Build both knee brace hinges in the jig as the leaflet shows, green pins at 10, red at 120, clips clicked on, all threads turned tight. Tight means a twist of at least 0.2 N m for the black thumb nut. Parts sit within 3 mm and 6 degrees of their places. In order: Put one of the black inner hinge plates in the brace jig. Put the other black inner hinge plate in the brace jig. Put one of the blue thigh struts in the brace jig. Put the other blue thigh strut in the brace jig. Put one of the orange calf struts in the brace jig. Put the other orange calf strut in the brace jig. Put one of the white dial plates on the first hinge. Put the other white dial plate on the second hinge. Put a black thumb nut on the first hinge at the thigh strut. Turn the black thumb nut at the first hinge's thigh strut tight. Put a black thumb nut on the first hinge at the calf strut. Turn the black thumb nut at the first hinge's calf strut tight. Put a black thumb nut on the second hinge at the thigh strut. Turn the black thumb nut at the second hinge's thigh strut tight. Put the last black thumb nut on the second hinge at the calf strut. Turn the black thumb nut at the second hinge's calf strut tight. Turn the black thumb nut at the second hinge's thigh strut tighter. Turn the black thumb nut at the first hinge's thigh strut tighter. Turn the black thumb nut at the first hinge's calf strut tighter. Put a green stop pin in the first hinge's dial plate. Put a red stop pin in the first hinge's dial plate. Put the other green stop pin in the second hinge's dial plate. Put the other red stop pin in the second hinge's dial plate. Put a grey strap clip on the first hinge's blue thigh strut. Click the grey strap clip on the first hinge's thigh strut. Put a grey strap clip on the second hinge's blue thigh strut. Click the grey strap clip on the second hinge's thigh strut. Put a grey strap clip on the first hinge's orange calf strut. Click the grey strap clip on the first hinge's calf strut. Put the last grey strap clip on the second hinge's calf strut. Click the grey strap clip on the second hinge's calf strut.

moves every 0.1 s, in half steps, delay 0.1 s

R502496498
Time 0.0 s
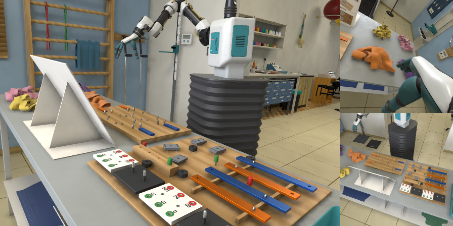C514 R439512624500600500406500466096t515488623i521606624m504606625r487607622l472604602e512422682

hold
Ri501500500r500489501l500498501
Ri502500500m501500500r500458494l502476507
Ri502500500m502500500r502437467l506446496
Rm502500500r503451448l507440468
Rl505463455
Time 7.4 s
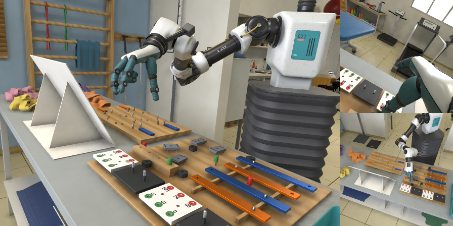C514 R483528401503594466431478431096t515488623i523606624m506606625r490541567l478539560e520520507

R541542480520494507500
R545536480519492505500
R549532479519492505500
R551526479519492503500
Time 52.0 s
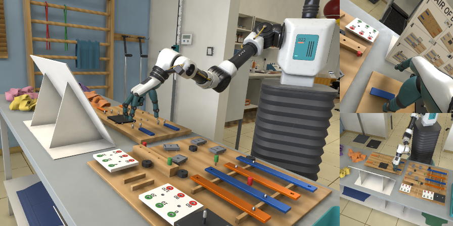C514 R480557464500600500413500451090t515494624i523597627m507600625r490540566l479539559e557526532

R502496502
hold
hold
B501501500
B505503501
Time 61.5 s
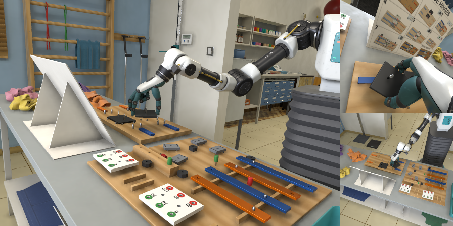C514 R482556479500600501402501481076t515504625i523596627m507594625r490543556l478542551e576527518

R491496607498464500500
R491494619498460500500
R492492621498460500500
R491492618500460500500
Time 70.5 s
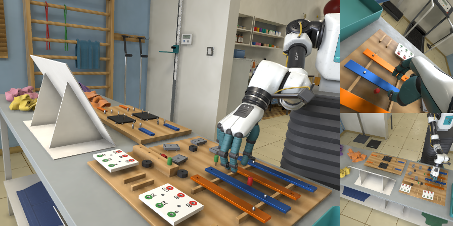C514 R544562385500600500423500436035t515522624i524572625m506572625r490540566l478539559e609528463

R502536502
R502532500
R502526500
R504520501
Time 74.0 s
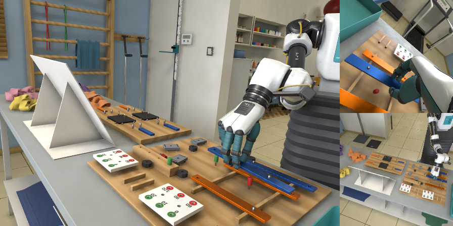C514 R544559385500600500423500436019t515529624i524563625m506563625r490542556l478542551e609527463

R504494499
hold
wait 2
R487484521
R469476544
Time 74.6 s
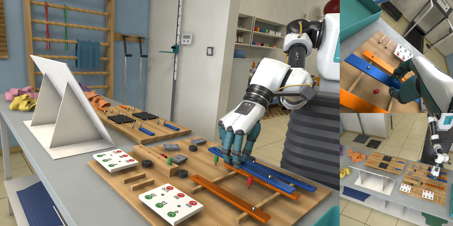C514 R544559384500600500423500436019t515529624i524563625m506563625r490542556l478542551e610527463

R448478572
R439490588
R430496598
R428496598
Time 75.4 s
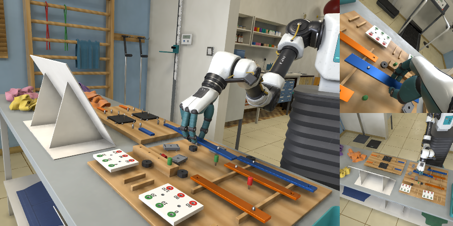C514 R521556416500600500423500436019t515529624i524563625m506563625r490542556l478542551e592536485

R430494596
R428494598
R430494596498502498500
R432496598
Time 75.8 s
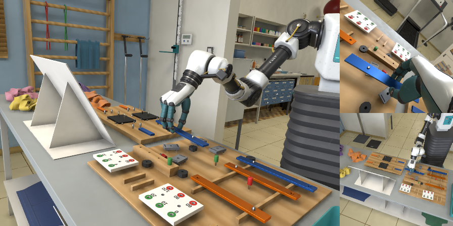C514 R504556438500600500423500436019t515529624i524563625m506563625r490542556l478542551e577533508

R432496598
R430494598
R430494596
R430494598
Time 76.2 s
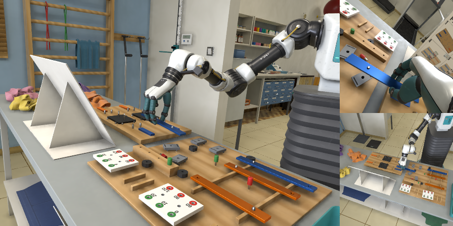C514 R492556454501600500422500437019t515529624i524563625m506563625r490542556l478542551e570527521

R430496598
R432494596
R437496589
R447498577
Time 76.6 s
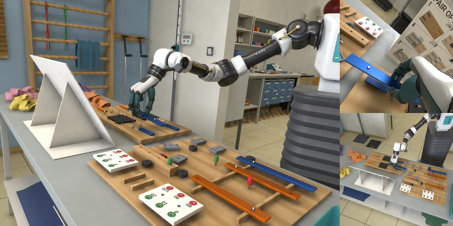C514 R478556474501600500422500437019t515529624i524563625m506563625r490542556l478542551e564518531

R468512548
R488526523
R501522504
hold
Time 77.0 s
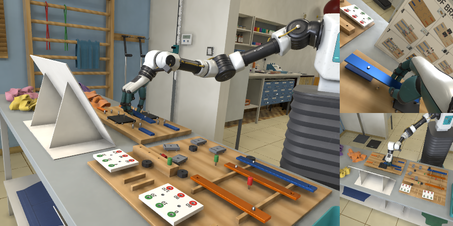C514 R470559485501600499422500437019t515529624i524563625m506563625r490542556l478542551e562514532

R504496501500500502500
hold
hold
R502500502494498499500
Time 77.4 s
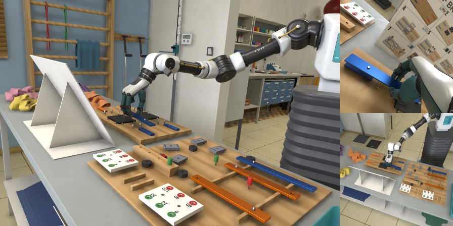C514 R469561485500600500422500437019t515529624i524563625m506563625r490542556l478542551e562515532

R500504502487498496500
R500506502
R502506502
R506508501
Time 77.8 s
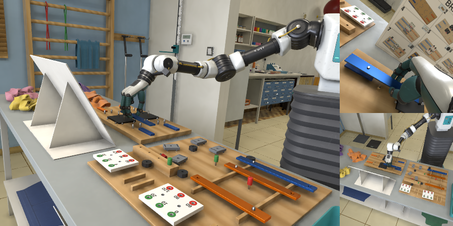C514 R469562485502600494423498436019t515529624i524563625m506563625r490542556l478542551e562514532

R506510501
R504512501
R504516499
R504516501t503519494i499490497m499491497r499501499
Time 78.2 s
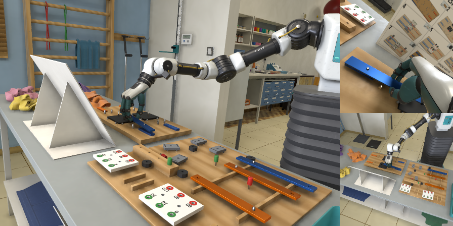C514 R469565485502600494423498436019t515529624i524563625m506563625r490542556l478542551e562515531

R504514501
R504508501
R504506501
hold
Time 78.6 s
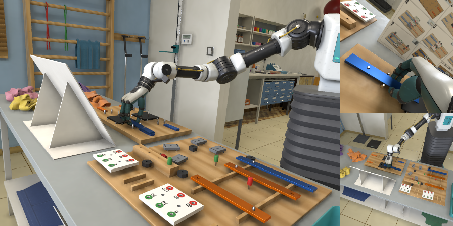C514 R469569485502600494423498436019t516529624i524563625m506562625r490543556l478542551e563516529

R504498501
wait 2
Rt500510498i499495499m500496499
Rt500499500i500499500m500499500
Rt500498500i500502500m500502500
Rt500496500i500504500m500504500
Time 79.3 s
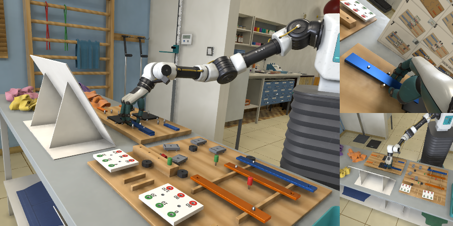C514 R469569485502600494423497436020t516528624i524563626m506563626r490543556l478542551e562516529

Rt500495500i500508500m500508500r500499502l500499502
Rr501497503l500498504
Rt499498500i500503500m500504500r500498506l500499503
Rr500499504l501498503
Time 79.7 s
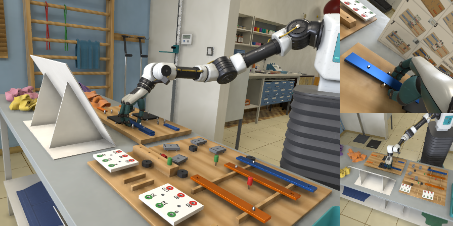C514 R469570485502600494423498436033t516523624i524570626m506570626r490541558l478540553e563516529

R504492501l501498503
R504486501r500500502l501499503
R506470499i500501500m500501500r500500502
R511446494r500500502
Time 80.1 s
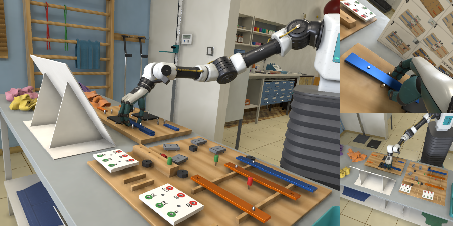C514 R469569485502600494423498436034t515522624i524571626m506571626r490540563l479538558e562516530

R527442481500502500500r500500502l500500501
R552460460r500500502l500500501
R574486440502504500500r500500502l500500501
R584496428502506502500
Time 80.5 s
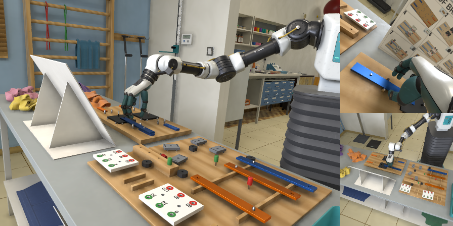C514 R474561481502600494422497437035t515522624i524572626m506572626r490540565l478539559e563515536

R588498423502506500500
R590498423502506500500
R588496423502506500500
R588496423502506500500
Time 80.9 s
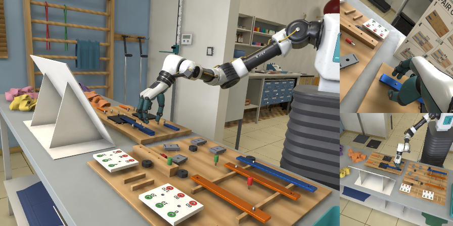C514 R490561466501600496420498440035t515522624i524572626m506572626r490540566l478539559e569524536

R586496423502504500500
R588496423502504500500
R588498425502506500500
R588498423502506502500
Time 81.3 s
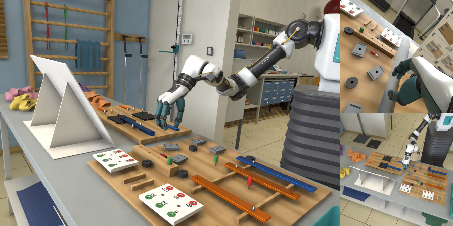C514 R507561451501600497418499443035t515522624i524572626m506572626r490540566l478539559e578535525

R586496425502506502500
R588496423502506500500
R588496425502506500500
R586496425502504500500
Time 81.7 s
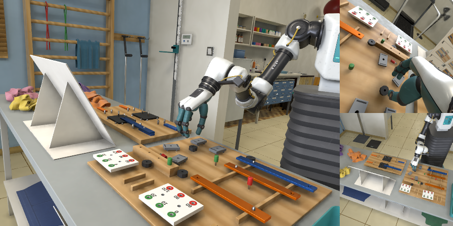C514 R524561436500600498415499447035t515522624i524572626m506572626r490540566l478539559e593544506

R576498435502504502500
R560498450502504500500
R537498471
R516496487
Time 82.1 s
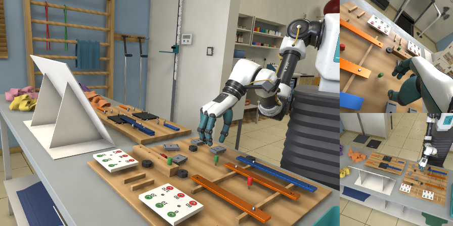C514 R539561423500600499413499450035t515522624i524572626m506572626r490540566l478539559e607546490

hold
hold
hold
B500501502
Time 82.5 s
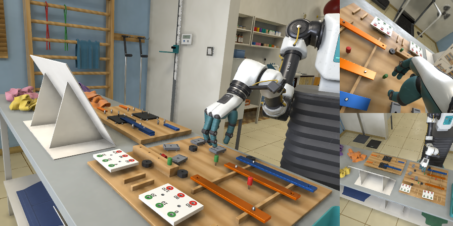C514 R540561421500600500413500450035t515522624i524572626m506572626r490540566l478539559e609546488

B496507511
B491519526
R508494501500500502500 B485530541
B482536550
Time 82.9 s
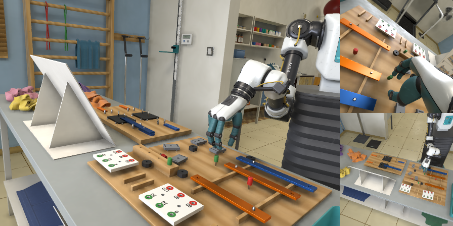C514 R546561416501600499415500447035t515522624i524572626m506572626r490540566l478539559e613546486

B482535549
B486527537
R491502504 B492515520
hold
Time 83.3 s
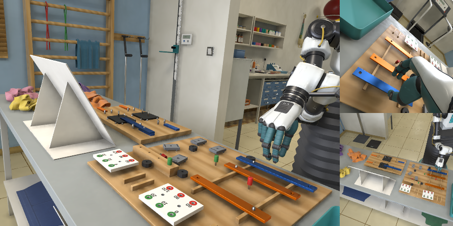C514 R576560399499600500423499437035t515522624i524572626m506572626r490540566l478539559e632546477

hold
hold
hold
hold
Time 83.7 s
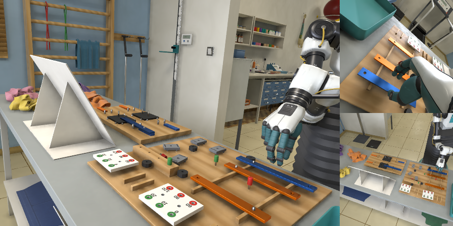C514 R576561399500600500423500436035t515522624i524572626m506572626r490540566l478539559e633546477

hold
hold
hold
hold
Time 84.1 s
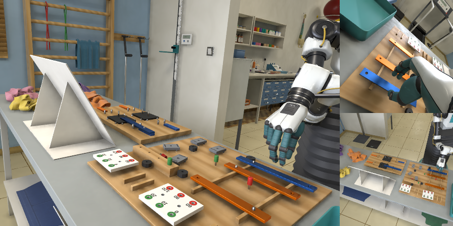C514 R577561399500600500423500436035t515522624i524572626m506572626r490540566l478539559e633546477

hold
R502518500
R502538500
R500546500
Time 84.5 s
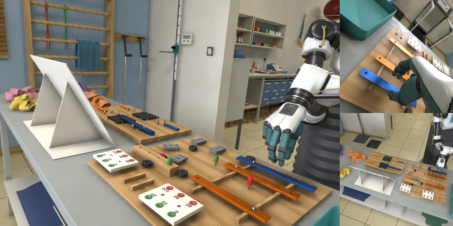C514 R577562398500600500423500436035t515522624i524572626m506572626r490540566l478539559e633546477

R500536500
R502526502
R504520501
R502508502
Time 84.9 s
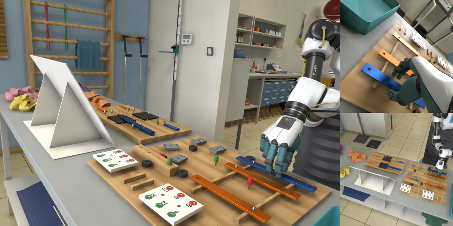C514 R576570398500600500423500436035t515522624i524572626m506572626r490540566l478539559e634547479

hold
hold
Rt500504501i500493500m500494500
Rt500504501
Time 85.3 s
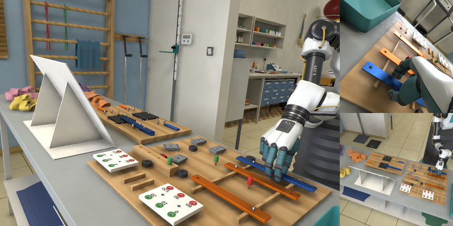C514 R577572398500600500423500436035t515522624i524572626m506572626r490540566l478539559e634548480

Rt500505500i500493500m500494500
Rt500507500i499493500m500494500
Ri499493500m500494500
Rt500501499i500498499m500494499
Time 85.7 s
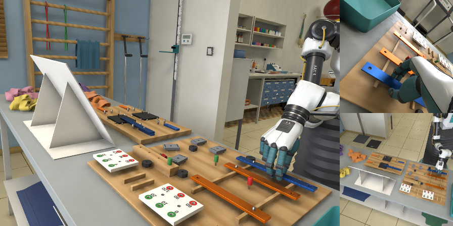C514 R576572398500600500423500436021t515528625i524563626m506564626r490540566l478539559e634548480

Rt501509497i499494498m500497498r500500499
Rt502518495i499492497m500495497r500500497l501501498
Rt502524492i498489496m500492496
Rt502522493r500500497l501501497
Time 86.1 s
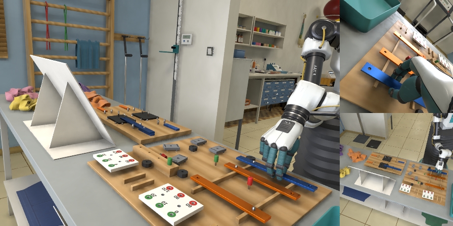C514 R576572398500600500423500436020t515528625i524562626m506563625r490540565l479539559e634548480

R502494500t502522493i498488496m499491496r500500497
R502490500r500500497l500500498
R502480500r500500497l500500498
R504458501
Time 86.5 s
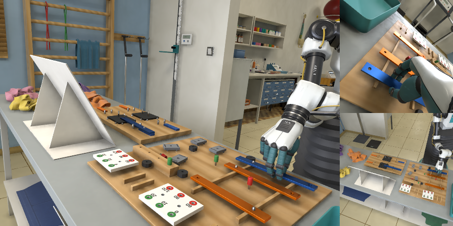C514 R576572398500600500423500436019t514529624i524562626m506563625r490540561l479540555e634548480

R502436502t503521493r500501497l500501498
R502424502
R502428502r500501498l500501498
R502452500
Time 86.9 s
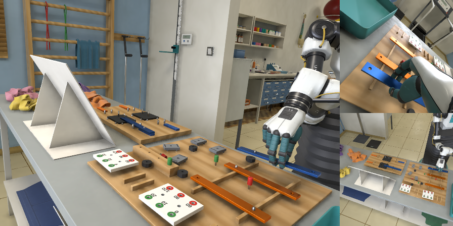C514 R577562398500600499423499436019t514529624i524562626m506563625r490541558l478541553e633546477

R502478500502500500500
Rr500501499l500501499
hold
hold
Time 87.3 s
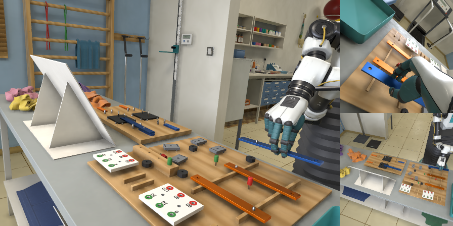C514 R576556398500600500423500436019t515529624i524562626m506563625r490541557l478541552e632544474

Rr499501499
B498497502
B496494504
B494490505
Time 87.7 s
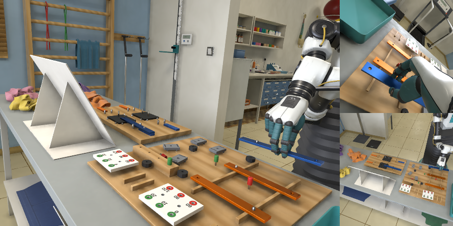C514 R577556398500600500423500436019t515529624i524562626m506563625r490543556l478542551e632544475

B492487507
B490483509
B488480511
B487478512
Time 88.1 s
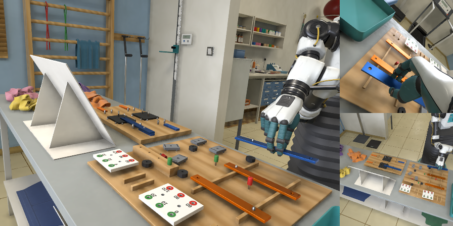C514 R574556402500600500425500434019t515529624i524562626m506563625r490543556l478542551e627544480

B485474515
B483471516
B481469517
B480467518
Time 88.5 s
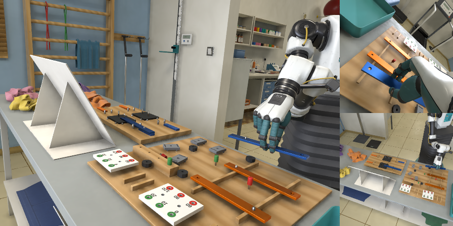C514 R571556406500600500428500431019t515529624i524562626m506563625r490543556l478542551e622544485

B479464521
B478462522
B477459522
B476458523
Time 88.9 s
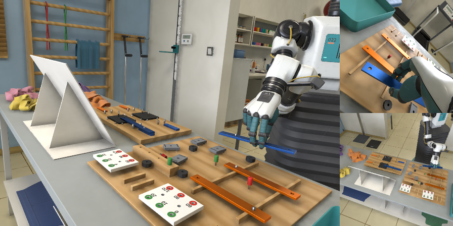C514 R566556412500600500432500427019t515529624i524562626m506563625r490543556l478542551e612544494

B475456524
B474455525
B473454526
B473454526
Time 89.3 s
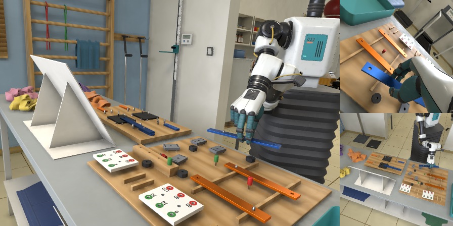C514 R559556420500600500437500422019t515529624i524562626m506563625r490543556l478542551e600544504

B472452526
B472451526
B473452526
B472452527
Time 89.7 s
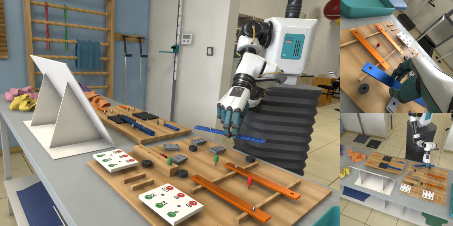C514 R551556427500600500443500418019t515529624i524562626m506563625r490543556l478542551e585544514

B473454526
B473454526
B474455525
B474455525
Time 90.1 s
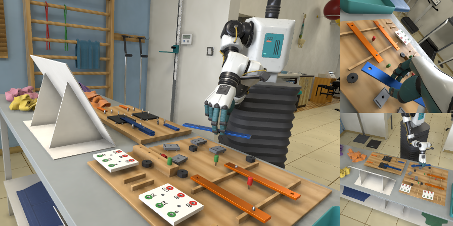C514 R543556433500600500450500414019t515529624i524562626m506563625r490543556l478542551e570544523

B475457524
B476459523
B477461521
B479463520
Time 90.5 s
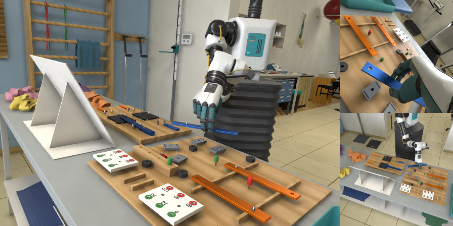C514 R534556439500600500456500410019t515529624i524562626m506563625r490543556l478542551e556544530

B480465520
B481468518
B482470516
B484473515
